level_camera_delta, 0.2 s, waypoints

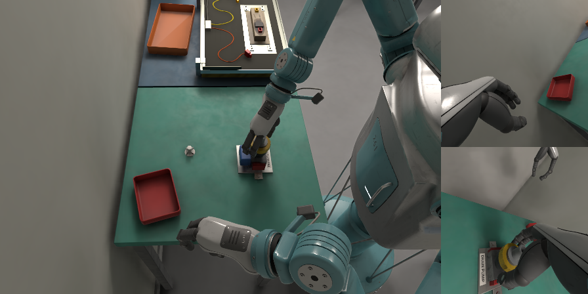R 127 683 464, 0 100 1, -66 1 -75, 64, tips 15 7 124, 23 86 125, 6 86 125. L -15 550 150, -34 94 5, 89 34 -30, 26, tips 15 -26 124, 24 -67 125, 7 -67 125. Base. Camera 767, 2 84 55, 100 -3 0

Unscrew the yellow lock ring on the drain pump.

R500500499500512500501t500500500i500500500m500500500 L500500500500500500501t500500500i500500500m500500500 B500500500
